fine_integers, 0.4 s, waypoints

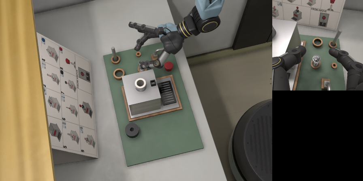R 770 -125 127, 80 26 -54, 33 -94 4, 55, tips 0 -40 176, 30 124 157, 0 38 178, -30 125 157. Camera 670 555 1307, 9 -41 -91, -100 -6 -7
77016,-12537,12715,-26073,-4673,-14378,5535,0,-4043,17644,3034,12436,15736,0,3822,17841,-3034,12451,15718

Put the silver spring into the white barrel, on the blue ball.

76952,-12789,10261,-25967,-4885,-14324,5580,0,-4140,17638,3034,12433,15750,0,3829,17835,-3034,12443,15726
